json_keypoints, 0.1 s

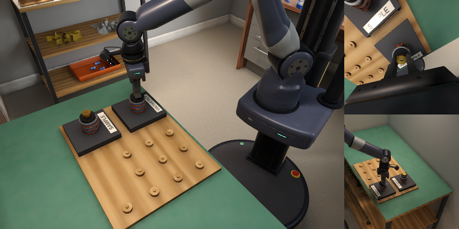R 427 -341 111, 0 1 -100, -54 -84 0, 26. Base. Camera 885 209 656, -56 -48 -68, -66 75 1
{"arm": {"points": [426.9, -342.0, 231.1, 439.6, -321.8, 111.2, 414.5, -360.9, 111.0]}, "base": [0.0, 0.0, 0.000]}

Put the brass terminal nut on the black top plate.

{"arm": {"points": [427.3, -342.5, 230.7, 441.7, -333.5, 110.8, 413.2, -349.5, 110.6]}, "base": [-0.2, 0.0, 0.000]}
